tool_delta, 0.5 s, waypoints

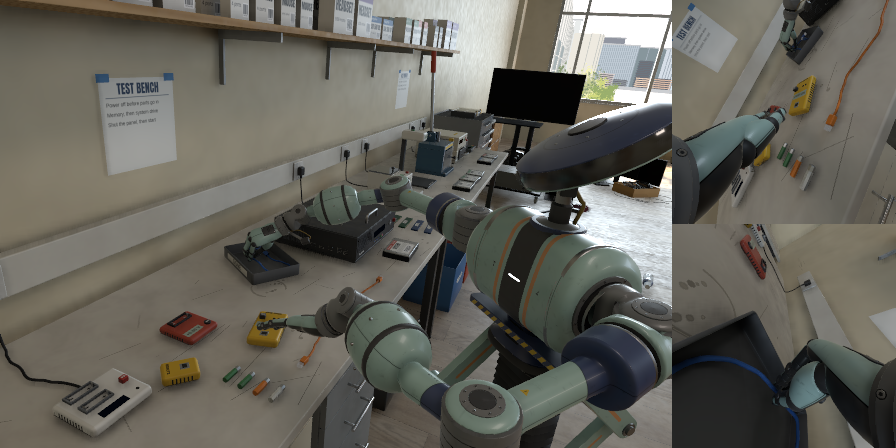R -239 657 1386, -46 83 31, -76 -19 -63, 0, tips 17 37 126, 25 51 126, 9 50 127, -10 43 55. L -49 612 790, -32 94 -15, 63 9 -77, 30, tips 55 -104 74, 27 -143 97, 4 -153 102, -17 -145 97. Camera 1460, 2 35 93, 100 -7 0

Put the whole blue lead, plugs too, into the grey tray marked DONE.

R509500511498501499500t500523491i496490496m497489494r500499501 L500500500500500500501t500500499i500500500m500500500r500500500
